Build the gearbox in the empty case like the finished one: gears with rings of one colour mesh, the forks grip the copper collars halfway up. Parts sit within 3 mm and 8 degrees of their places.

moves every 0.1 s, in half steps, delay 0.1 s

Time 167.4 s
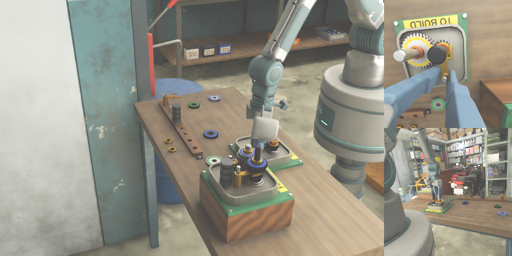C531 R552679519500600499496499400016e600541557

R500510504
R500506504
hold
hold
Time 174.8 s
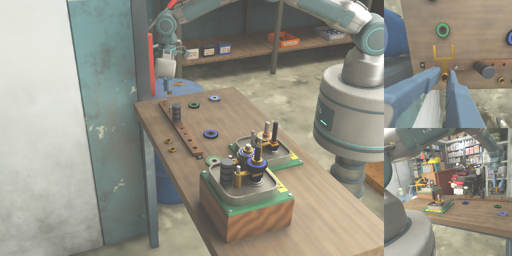C531 R483666596500600500505500400016e570561598

R584482391
R584486391
R584486391
R586488393
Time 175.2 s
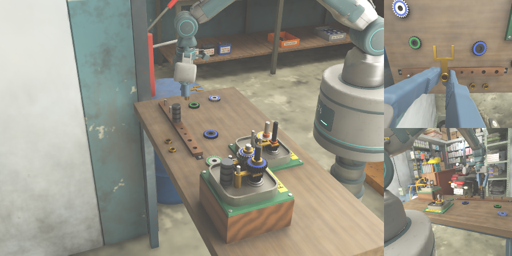C531 R498664577500600500505500400016e580548588

R586488393
R584488393
R584486391
R584488393
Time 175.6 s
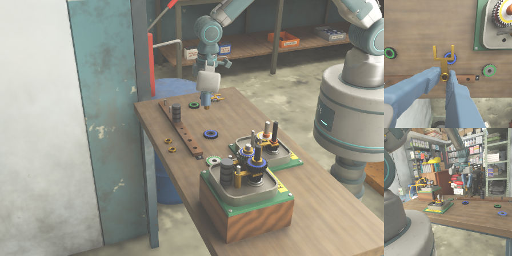C531 R515662556500600500505500400016e590539577

R584488395
R578492401
R569494411
R550500436
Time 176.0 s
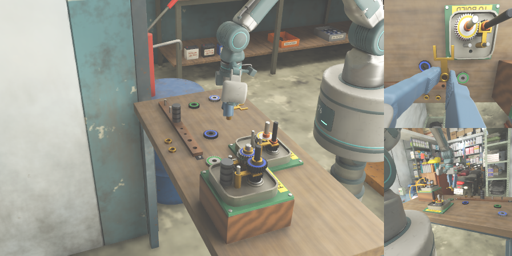C531 R534660533500600501505501400016e599535568

R531502463
R514502487
R506500498
hold
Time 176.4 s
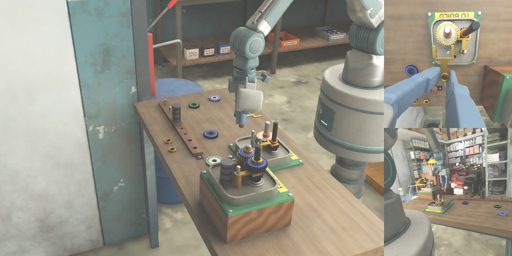C531 R538661528500600500505500400016e601535566

hold
hold
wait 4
R500496506
hold
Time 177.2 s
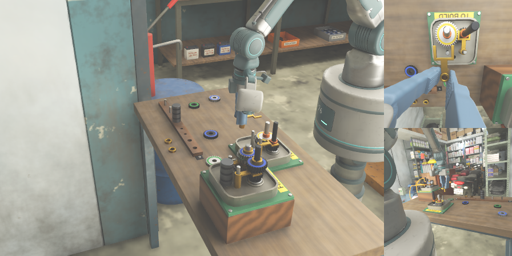C531 R538661528500600500505500400016e601535566

hold
hold
R508498504
R514500505
R524504505
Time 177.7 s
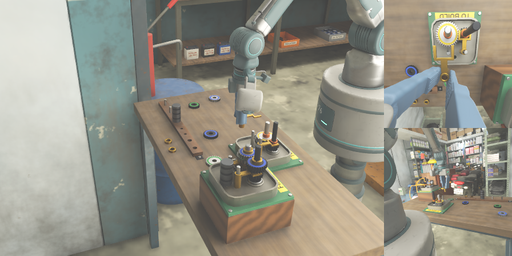C531 R539661529500600500505500400016e601535566

R530508507
R534508509
R534506509498502500500
R528504507
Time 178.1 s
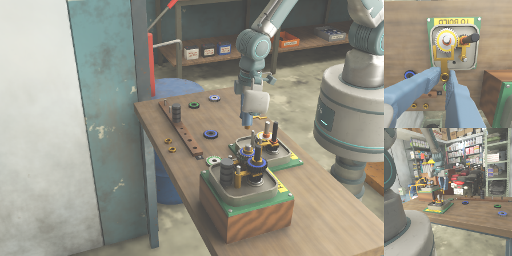C531 R544663530500600500505500400016e604533567

R520504505
R510504504
R504504504
R502508504
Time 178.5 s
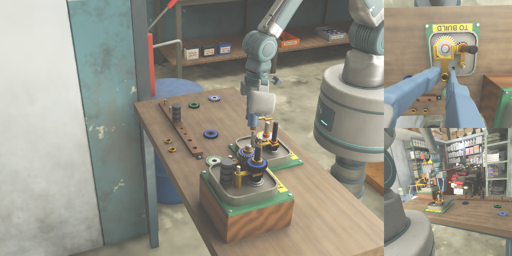C531 R548665530500600499504499400016e604532567

R502512502
R502520502
R502536502
R502554502
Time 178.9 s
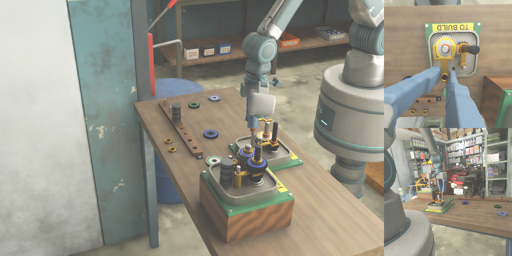C531 R547667530500600499504499400016e603534566

R504562504
R502548502
R504520504
R504506504
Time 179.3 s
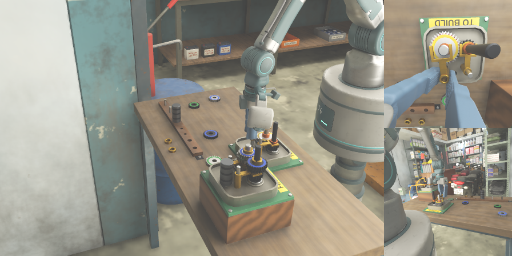C531 R547677530500600499504499400016e598538563

hold
hold
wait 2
R502498504500502498500
R504498504500504498500
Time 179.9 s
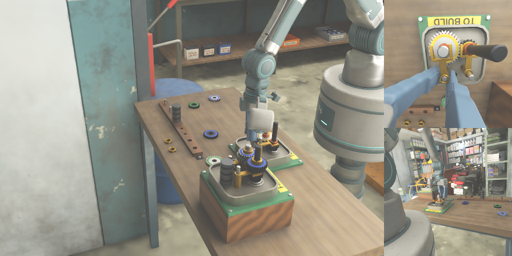C531 R547678530500600499504499400016e598538563

R504500504
R504504504
R504506504
R502508504
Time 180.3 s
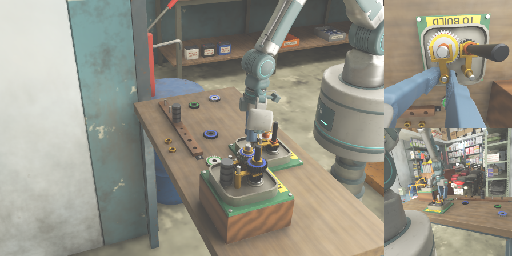C531 R548679530500600498503498400016e598539563

R502510504
R504512504
R504508504
hold
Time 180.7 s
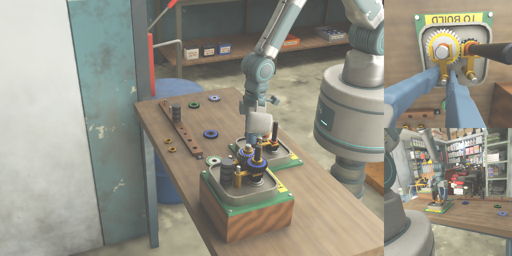C531 R547681530500600498503498400016e596540562

hold
R504500504502502500510
R504500504502502500507
hold
R504500504500500500500
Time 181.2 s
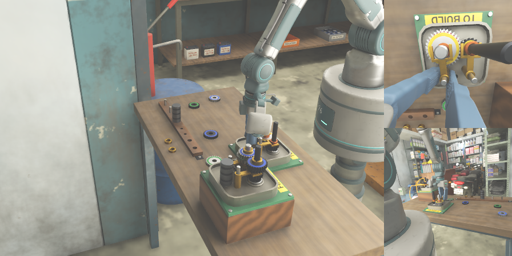C531 R548681530500600499502499400023e596541562

hold
hold
R502494504
R502492504
R502488504
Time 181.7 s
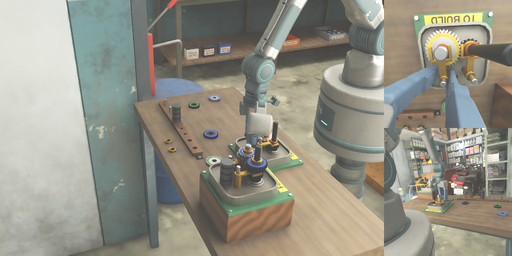C531 R548681530500600499502499400023e596540562

R502486504
R500486504
R500492504
hold
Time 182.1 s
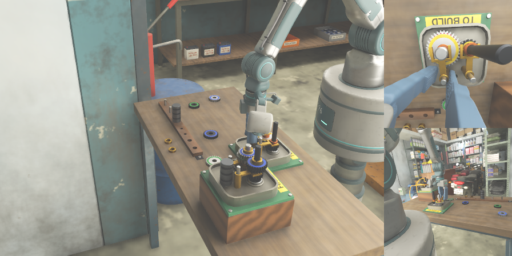C531 R548680530500600499502499400023e597540562

R500496504500500500477
hold
hold
hold
hold
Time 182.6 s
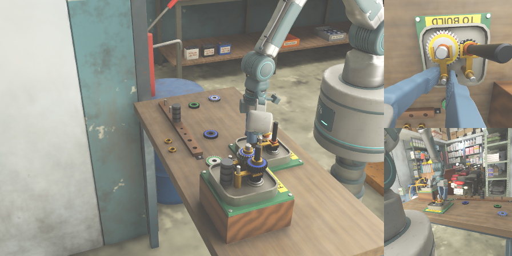C531 R548680530500600499502499400016e597540563

hold
hold
R502492504
R502490504
R502490504
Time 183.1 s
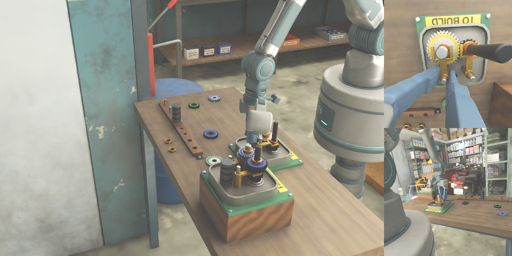C531 R548679530500600498502498400016e597539563

hold
hold
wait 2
R500496504502504500500
R500498504502510500500
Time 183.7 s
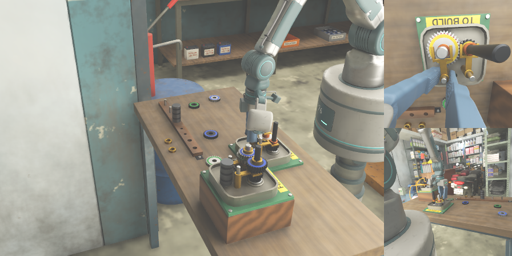C531 R548679530500600498501498400016e598539563

hold
hold
R500496504
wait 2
R500500504
R500504504
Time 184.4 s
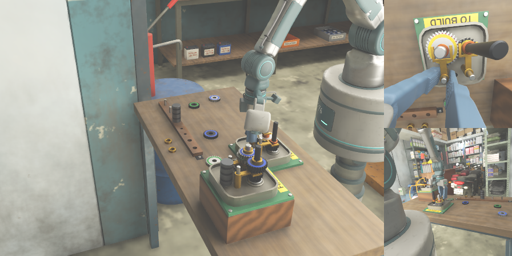C531 R548679530500600499498499400016e597539563

R500506504
R500506504
R500506504
R500506504
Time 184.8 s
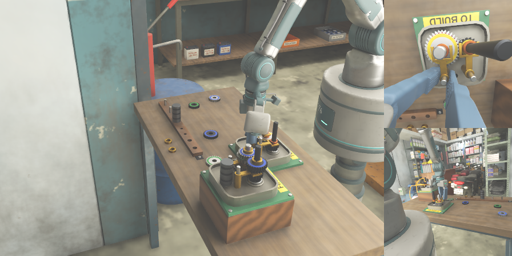C531 R548681530500600499498499400016e596540562

hold
hold
hold
R500498504500500500510
R500498504500500500507
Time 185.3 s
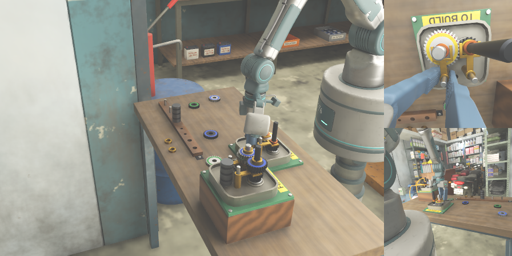C531 R548681530500600499498499400016e596541562

hold
hold
hold
hold
R502494504
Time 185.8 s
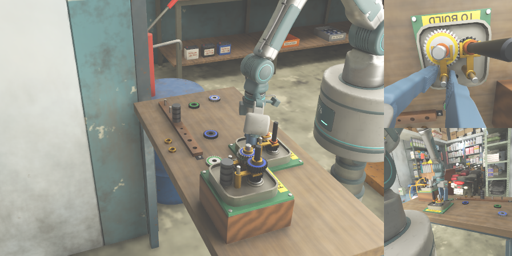C531 R547682530500600499497499400023e596541562

R502490502
R502478502
R500462500
R496436498
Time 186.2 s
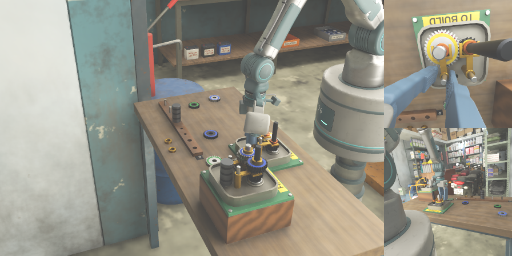C531 R547679530500600499497499400023e598539563

R488424494500502500540
R449452474498516500540
R410498453496530500540
R386536440494544500534
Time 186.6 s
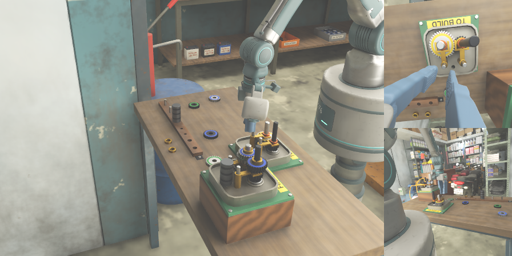C531 R541668527500600498490498400041e597540563

R386546442492550502500
R400554450492548504500
R418558459492540504500
R449554472494526504500
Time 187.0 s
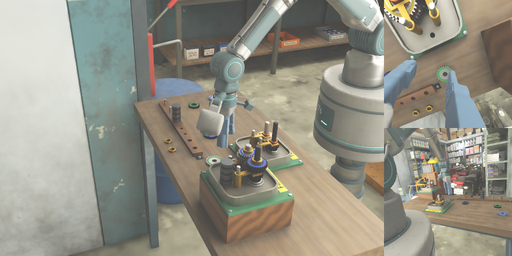C531 R519679515498600495459494409064e584558556

R476542487496512504500
R494520496
hold
R502498502
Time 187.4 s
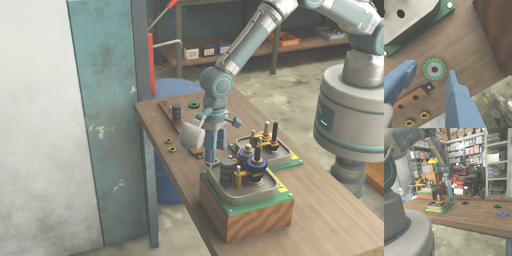C531 R514686512496600493452492413064e581563555

hold
hold
hold
R502510504
R502524506500502500500
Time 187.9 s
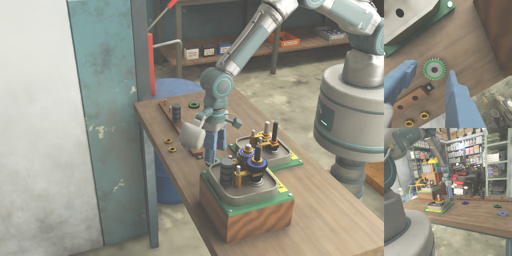C531 R514686512496600493452492413064e581563555

R502532508
R502528506500500500493
R502520506
R502510504
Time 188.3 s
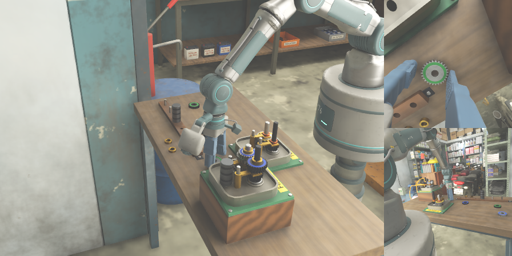C531 R514693513496600493451492413064e579567554

hold
hold
hold
R502502502500500500490
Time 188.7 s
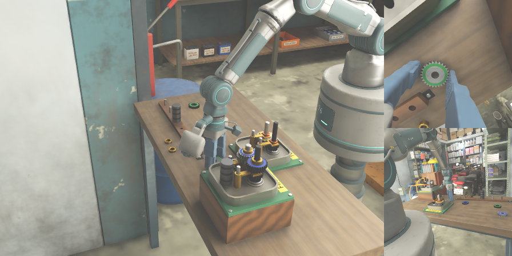C531 R514693513497600493451492413056e579567554

R502502502500500500490
R500502500500500502490
hold
hold
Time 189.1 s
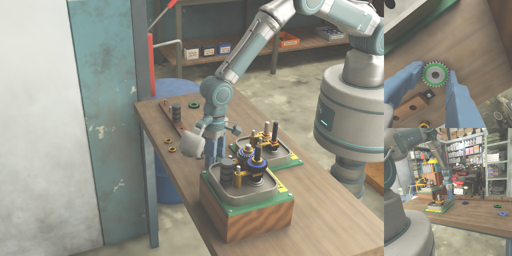C531 R514693513496600494451493413052e579567554

R502502500498500500500
hold
hold
R502488500
R502468500
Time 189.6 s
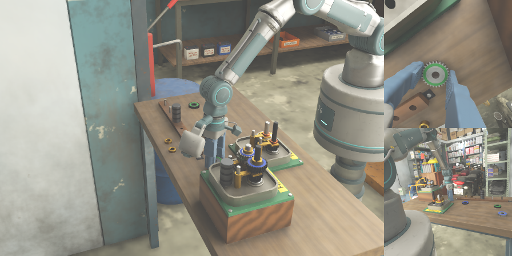C531 R514692513496600493451492413052e579567554

R502432502
R506400506
R514376509
R525370515500498500500
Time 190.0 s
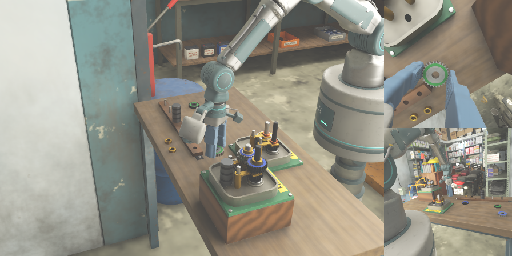C531 R515676513496600493451492413052e585555558

R549388528500494500500
R576418545502492498500
R600454560502492498500
R610480566502492498500
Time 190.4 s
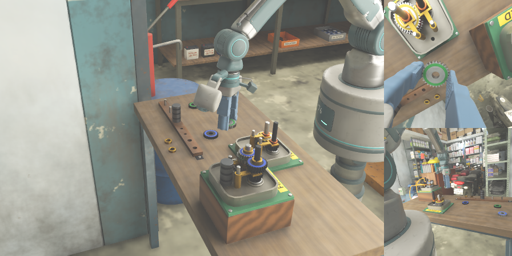C531 R529658521496600493455492411052e598538565

R610498566500494498500
R598504558500496498500
R570508543502496498500
R543510526
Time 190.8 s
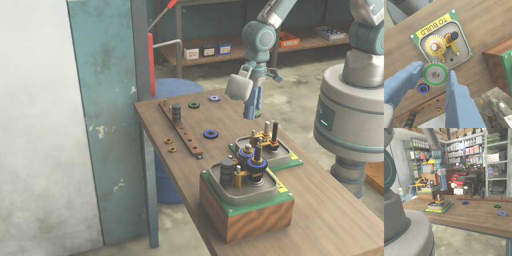C531 R548659533496600492459491409052e609528572

R518506511
hold
R502498502
hold
hold
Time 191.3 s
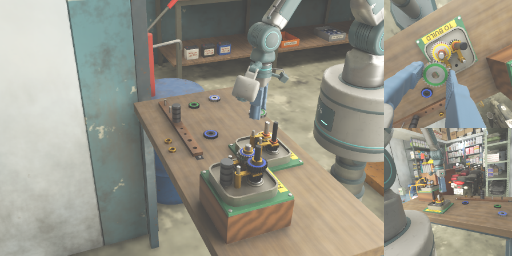C531 R550660535497600493459492409052e609527572

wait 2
R506498500
R512500498
R520504493
R526506489
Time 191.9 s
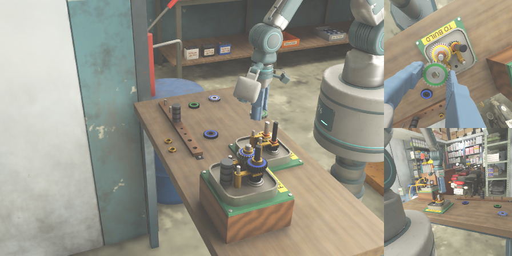C531 R552661534497600493459492409052e610527572

R528508487500500502500
R528508487
R524506491
R516502493
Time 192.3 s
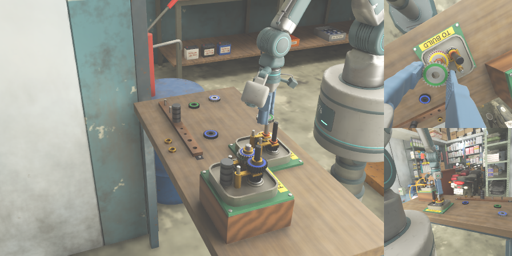C531 R557664531496600493459492409052e611527570

R510502498
R504504502
R502508502
R500512502498500500500
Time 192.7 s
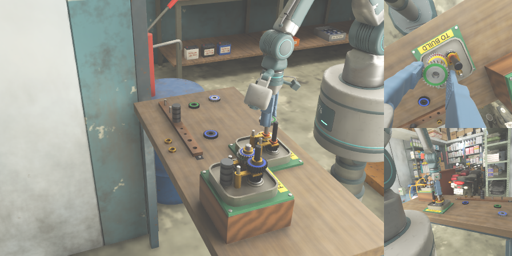C531 R558665531496600493459492409052e611527569

R500522502
R502532504
R502538504
R502534502
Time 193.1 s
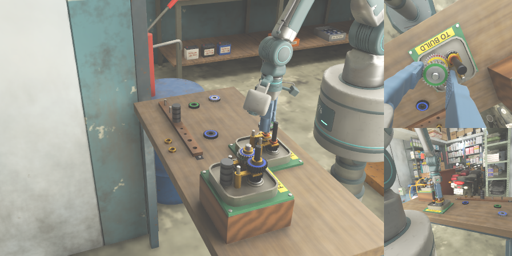C531 R558672531496600492459491409052e607530567

R502522502
R502510502
R502502502
R502500502500500500510
